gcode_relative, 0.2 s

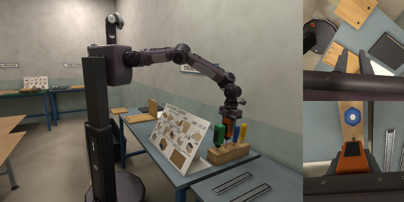R 175 -793 194, 0 0 -100, -50 -87 0, 42. L 444 291 364, 0 0 -100, 100 0 0, 22. Base. Camera -733 -910 556, 79 56 -24, 58 -81 0

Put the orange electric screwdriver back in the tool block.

T1 G91 G1 X1.2 Y-0.1 Z-13.4 A0.0 B0.1 C-0.2 S31.8
T2 G91 G1 X0.1 Y-0.4 Z0.1
